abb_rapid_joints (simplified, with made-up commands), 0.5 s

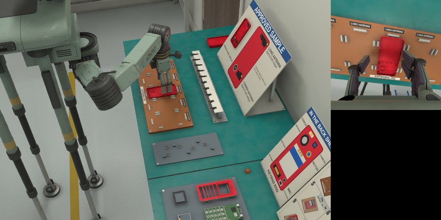R joints 83 108 -72 137 -65 89 47, 529 -54 49, 0 -1 -100, 15 -99 1, 82. Torso joints 550. Base. Camera 366 -1396 1203, 9 71 -70, 98 -17 -5
MoveAbsJ [83.2,107.9,-72.4,136.6,-65.5,88.7,47.4], v10, fine, tool0;
g_MoveTo 82.0;
Set_torso [549.8];
Set_base [0.0,0.0,0.0];

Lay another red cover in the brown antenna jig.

MoveAbsJ [70.9,107.4,-73.1,130.2,-66.1,91.1,31.4], v150, fine, tool0;
g_MoveTo 82.2;
Set_base [-0.1,0.0,0.0];
